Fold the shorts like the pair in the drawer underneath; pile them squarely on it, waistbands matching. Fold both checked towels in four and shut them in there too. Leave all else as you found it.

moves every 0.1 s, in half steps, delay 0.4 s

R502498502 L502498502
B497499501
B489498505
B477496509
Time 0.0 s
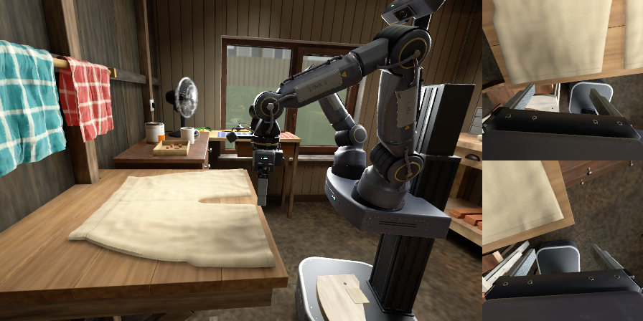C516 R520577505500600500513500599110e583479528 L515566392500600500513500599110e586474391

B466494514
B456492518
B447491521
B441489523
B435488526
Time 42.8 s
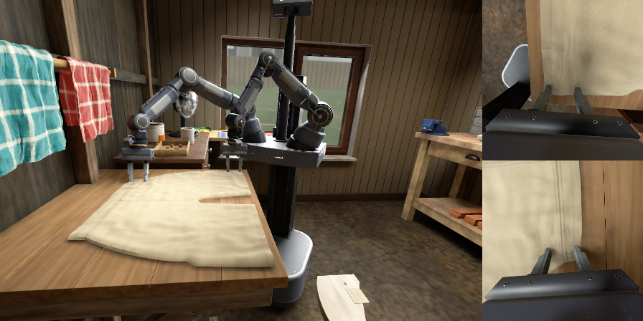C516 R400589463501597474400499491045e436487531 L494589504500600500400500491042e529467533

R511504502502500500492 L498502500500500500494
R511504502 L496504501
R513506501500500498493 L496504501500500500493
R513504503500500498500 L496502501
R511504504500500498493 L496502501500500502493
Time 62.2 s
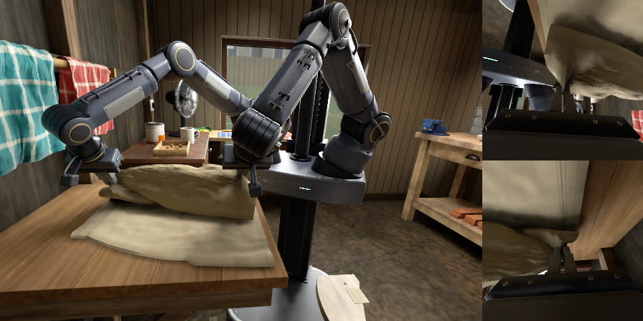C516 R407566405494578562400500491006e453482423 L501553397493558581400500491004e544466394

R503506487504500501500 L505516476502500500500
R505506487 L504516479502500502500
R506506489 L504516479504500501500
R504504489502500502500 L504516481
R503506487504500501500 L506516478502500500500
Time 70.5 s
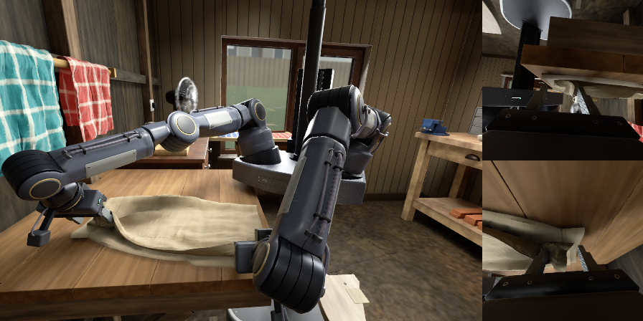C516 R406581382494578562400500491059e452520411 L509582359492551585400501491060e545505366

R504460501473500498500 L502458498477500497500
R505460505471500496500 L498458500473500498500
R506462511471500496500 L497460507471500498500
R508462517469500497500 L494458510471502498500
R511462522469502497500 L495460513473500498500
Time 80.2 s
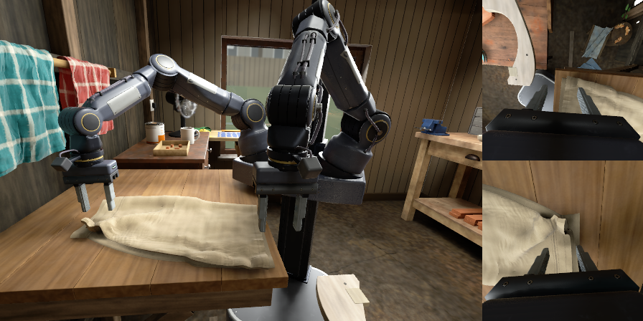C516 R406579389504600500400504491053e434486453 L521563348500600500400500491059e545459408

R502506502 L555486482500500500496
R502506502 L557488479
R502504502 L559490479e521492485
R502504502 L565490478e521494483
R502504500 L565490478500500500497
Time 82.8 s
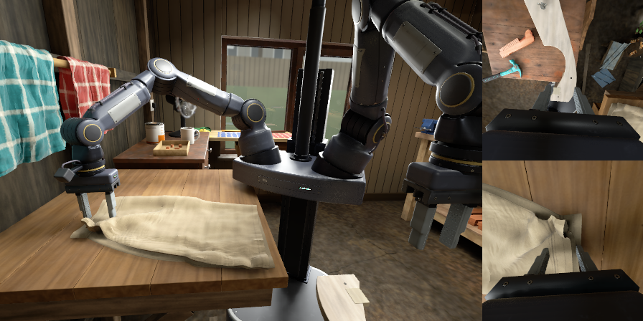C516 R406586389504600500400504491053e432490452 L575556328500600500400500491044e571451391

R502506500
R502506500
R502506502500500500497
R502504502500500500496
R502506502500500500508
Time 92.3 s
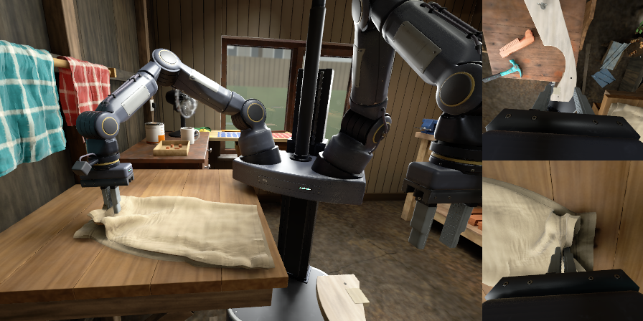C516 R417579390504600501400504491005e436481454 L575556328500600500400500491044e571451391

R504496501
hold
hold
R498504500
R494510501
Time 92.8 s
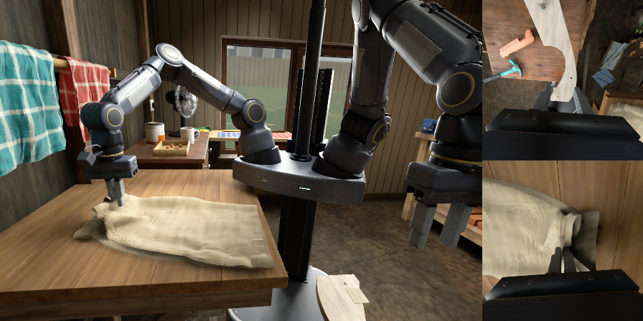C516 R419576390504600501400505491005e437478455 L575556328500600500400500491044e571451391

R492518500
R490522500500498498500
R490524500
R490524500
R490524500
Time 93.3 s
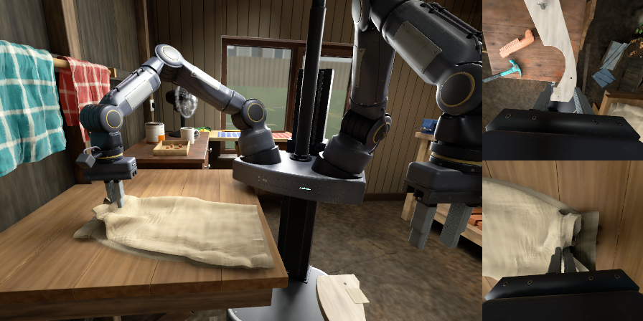C516 R418578390504600501400504491005e437480454 L575556328500600500400500491044e571451391

R490522500
R492516500
R496512499
hold
hold
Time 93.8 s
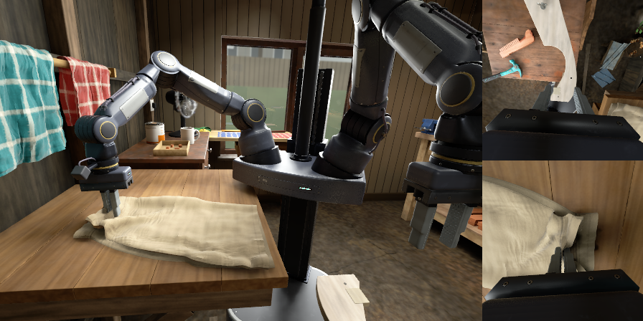C516 R414585390505600501401506490005e434485452 L575556328500600500400500491044e571451391

R502498502
hold
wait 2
R494498501500500500520
R485498499500500500536
R479498498
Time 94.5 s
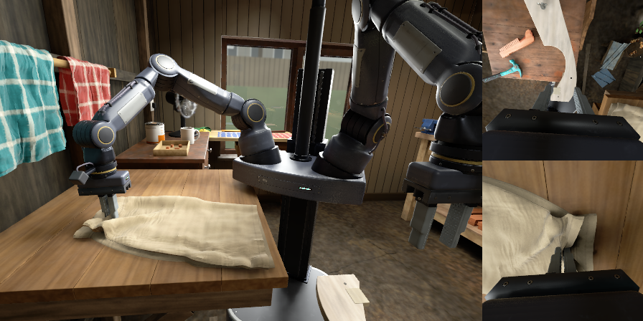C516 R414586389505600501401505490005e434486452 L575556328500600500400500491044e571451391

R481498498498500500540
R482498500498500500540
R482498500500500500540
R482498500500500500539
R484498499
R490498500
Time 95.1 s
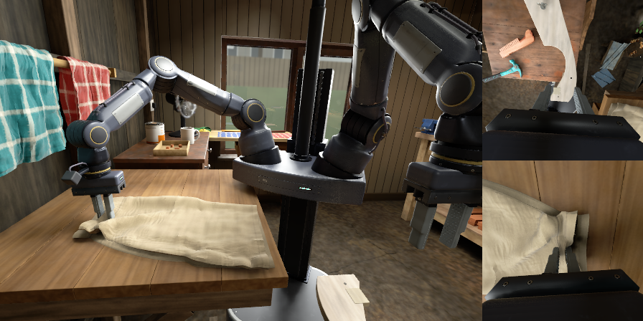C516 R409586389505600500401505490027e433489452 L575556328500600500400500491044e571451391

hold
hold
hold
R502500502
R502504502
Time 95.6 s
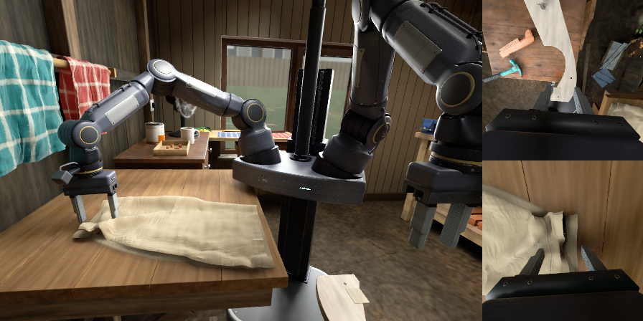C516 R405587389506600500401506490073e432491451 L575556328500600500400500491044e571451391

R502508502
R502508502
R502508502
R502508502
R502508502
R502508502
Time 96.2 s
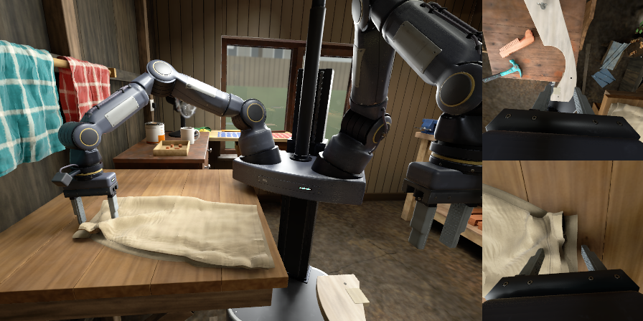C516 R405588389506600500401505490073e432491451 L575556328500600500400500491044e571451391

R502510502
hold
R502508502
hold
hold
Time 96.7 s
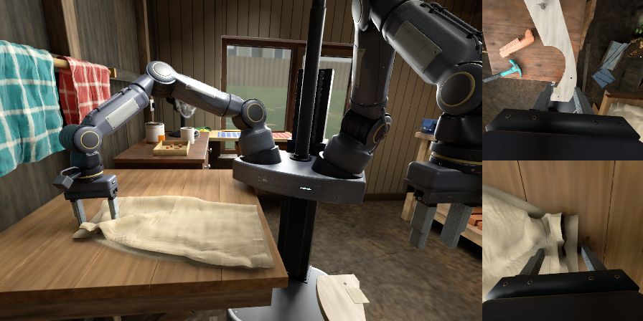C516 R405589389505600500401505491073e432492450 L575556328500600500400500491044e571451391

hold
R504508501500500498496
R506508501
R509506502500500498491
R511506502
R511506502502500498494
R513506503
R511508504500500498495
R513508503
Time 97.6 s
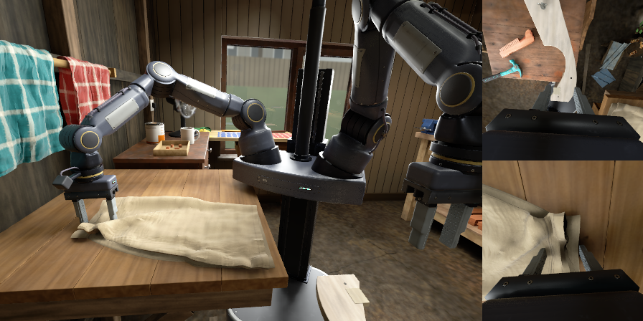C516 R405589389506600500401506491064e432492450 L575556328500600500400500491044e571451391

R513506503500500498495
R513508503
R511508502502500498495
R513506503
R511508502500500498495
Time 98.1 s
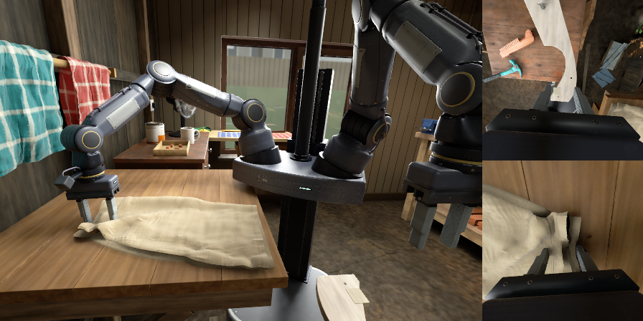C516 R407589389507600500401507491049e432492451 L575556328500600500400500491044e571451391

R513508503
R509506502500498498500
hold
hold
hold
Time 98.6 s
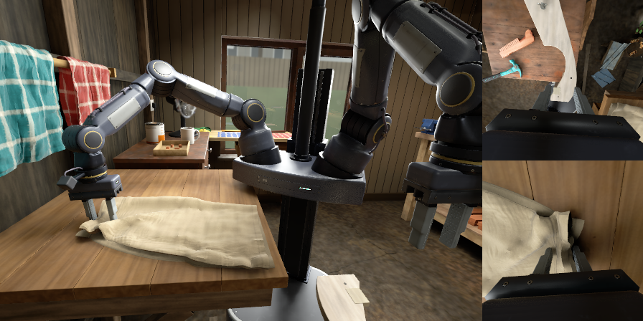C516 R408589389508600500401508491040e432491451 L575556328500600500400500491044e571451391

R509506502502500498494
R511506502
R513506501501500496490
R515506503
R511506504499500496494
R511506502
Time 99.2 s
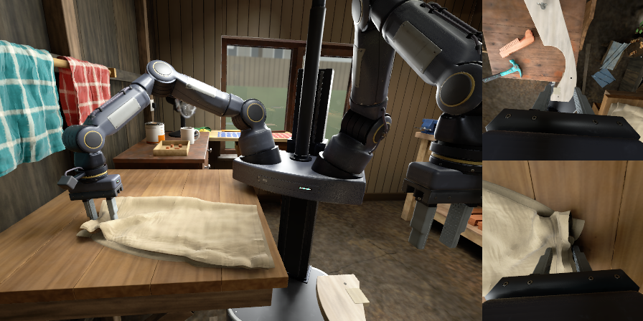C516 R409589389509600501401509491040e432491450 L575556328500600500400500491044e571451391

R507506503500500498495
R509506502502500498500
R507506503502500498495
R509506502500500498500
R507506503500500498492
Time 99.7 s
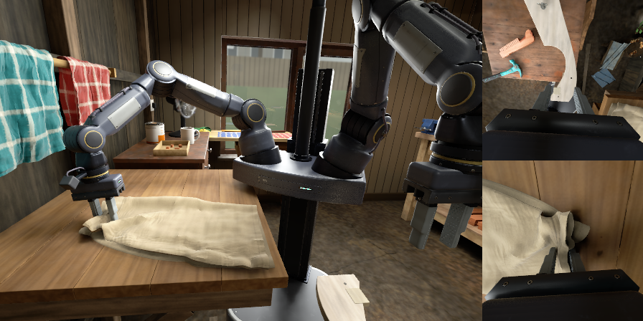C516 R411589389512599501401512491021e432492451 L575556328500600500400500491044e571451391

R509506502500500498492
R505506503500500500494
R505506503500500500494
R503506503500500500495
hold
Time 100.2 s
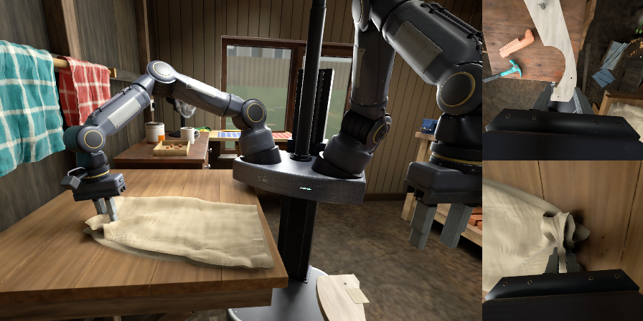C516 R412589389514599501401514491011e432492451 L575556328500600500400500491044e571451391

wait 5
R507496503
R511494504500500502500
R517488504501500504500
R519478504501500504500
R521472504499500504500
R521472502499500504500
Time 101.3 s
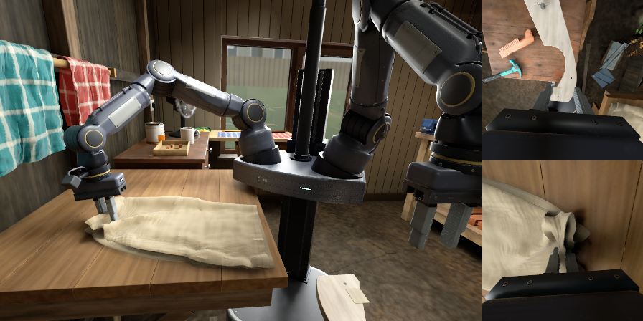C516 R413589389514599501401514491010e432491451 L575556328500600500400500491044e571451391

R521472502
R519472502501500504500
R519472504
R519474504501500504500
R519472504501500504500
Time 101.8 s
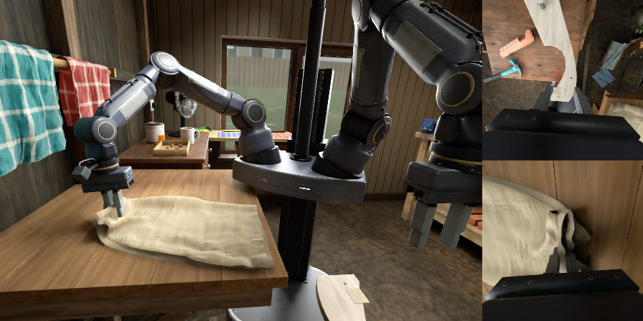C516 R418583390510599501401510491010e435483453 L575556328500600500400500491044e571451391

R519474502501500504500
R515478503
R511484502498500502500
hold
R504496501
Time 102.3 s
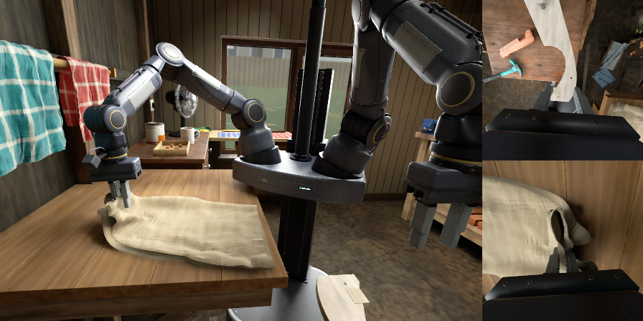C516 R423575391506600501401506491010e439476454 L575556328500600500400500491044e571451391

hold
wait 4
R509492502
R517484502500500502500
R525474503501500504500
R531468503499500504500
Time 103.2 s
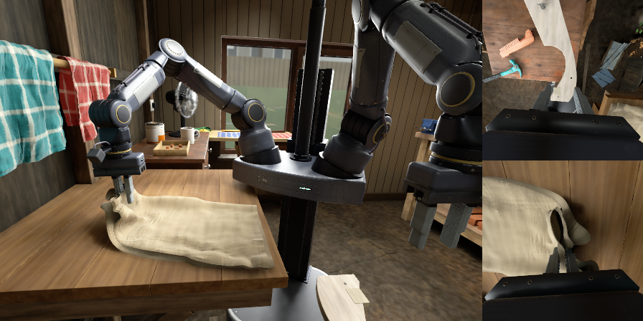C516 R424574391505600501401505491010e440475455 L575556328500600500400500491044e571451391

R536464504499500504500
R534464505
R533464503501502504500
R533466503
R536466504499500504500
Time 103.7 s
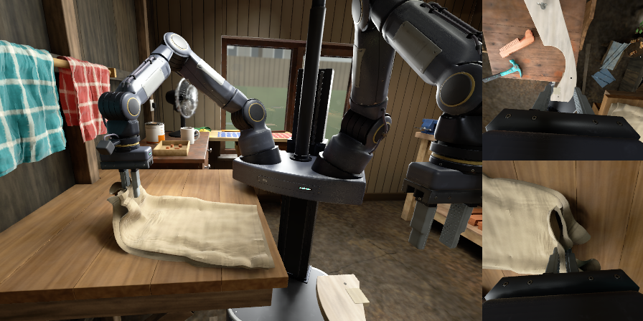C516 R430568391502600500400502491010e444468457 L575556328500600500400500491044e571451391

R536466504
R534464505499500504500
R534466505501500504500e517482511
R533466503501500504500
R533466503
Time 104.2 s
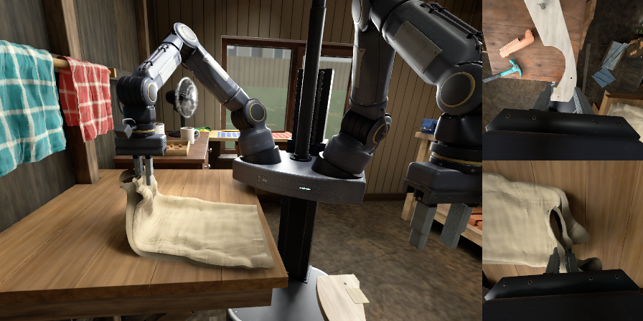C516 R439559392499600500400499491010e450461459 L575556328500600500400500491044e571451391

R534466505499500504500
R534464505499500504500
R534464505499500504500
R536466504
R533466503501500504500
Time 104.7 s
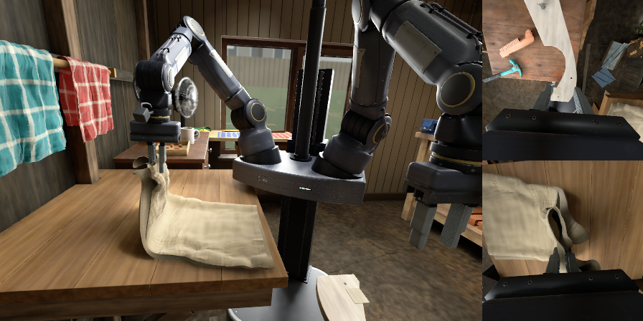C516 R447550393495600500401495491010e455456462 L575556328500600500400500491044e571451391

R533464503501500504500
R534464505499500504500
R534466505499500504500
R534466505
R534464505501500504500
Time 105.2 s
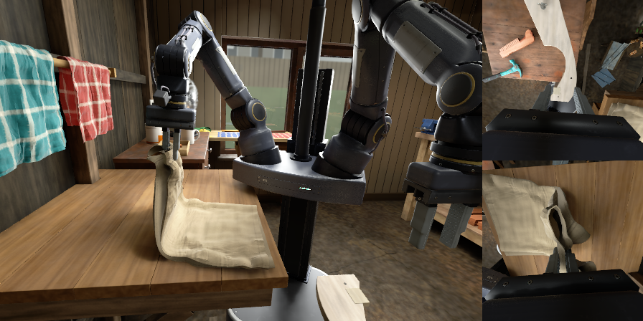C516 R456541393492600500401492491010e461451465 L575556328500600500400500491044e571451391

R534466505499500504500
R533466503499500504500
R525472503
R517480502500502502500
R511490504
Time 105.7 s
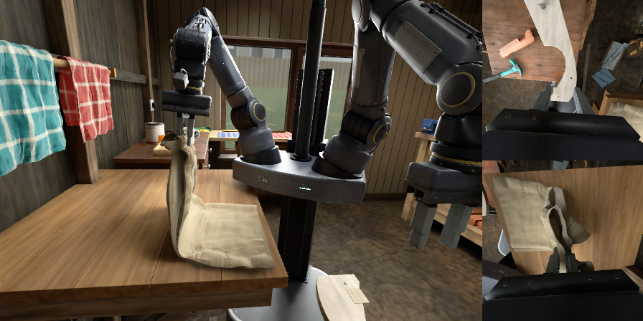C516 R465533394488599499401488491010e466447468 L575556328500600500400500491044e571451391

hold
R500498502
hold
hold
hold
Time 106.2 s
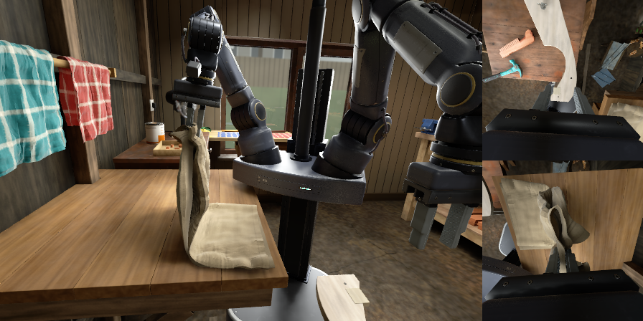C516 R469529395486599499401486492010e468446469 L575556328500600500400500491044e571451391

hold
R501500504
hold
R500498502
hold
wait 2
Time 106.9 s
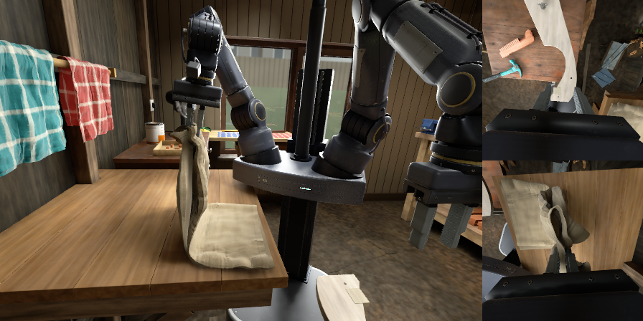C516 R469529395486599499401486492010e468446469 L575556328500600500400500491044e571451391

R509492502
R517484504
R528474504498498502500
R531470503
R536466504
R534466505
R532466505500500502500
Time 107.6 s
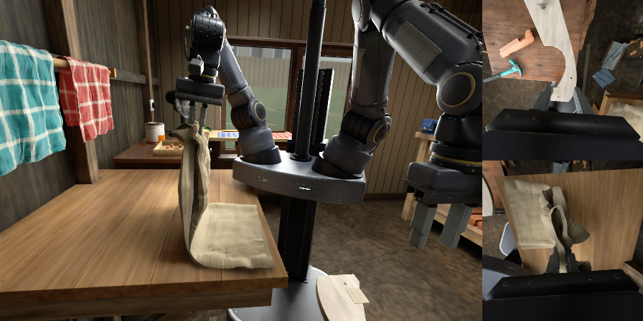C516 R472525395485599499402485491010e469446470 L575556328500600500400500491044e571451391

R531464503
R531464503
R529464504
R530464506
R529464504498500502500
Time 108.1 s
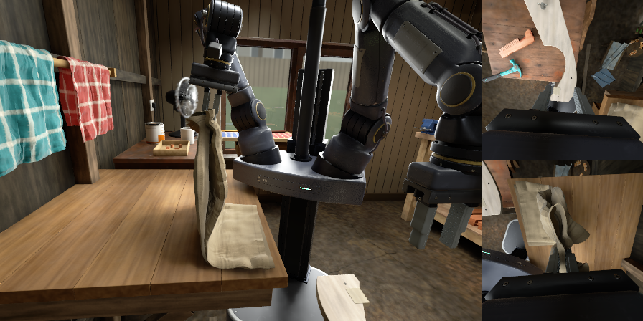C516 R481517396484599499402484491010e472444471 L575556328500600500400500491044e571451391

R528462504
R526462505
R526462505
R526464505
R523462503
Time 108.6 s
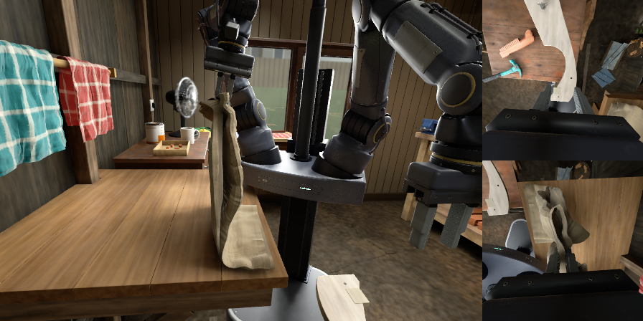C516 R488507396483599498402483491010e474443472 L575556328500600500400500491044e571451391

R523462503
R523460503
R522460506
R522458506
R521458504
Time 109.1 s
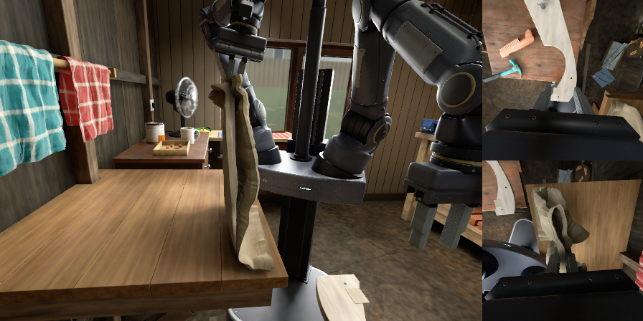C516 R494499397483599498402483491010e475443471 L575556328500600500400500491044e571451391

R521458504e496502480
R519458504
R517458504
R519456504
R519456504
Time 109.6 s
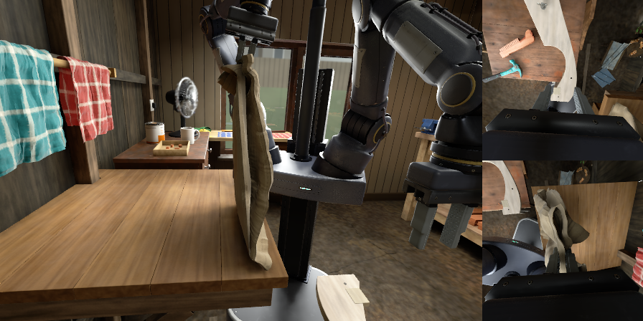C516 R500487397483599498402483491010e475443468 L576556328500600500400500491044e571451391

R517458502
R513466503
R509476504
R505486503
hold
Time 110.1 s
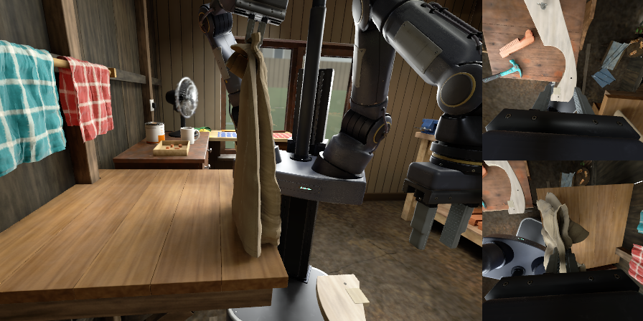C516 R504477398483599498402483491010e476443464 L575556328500600500400500491044e571451391

hold
hold
hold
hold
hold
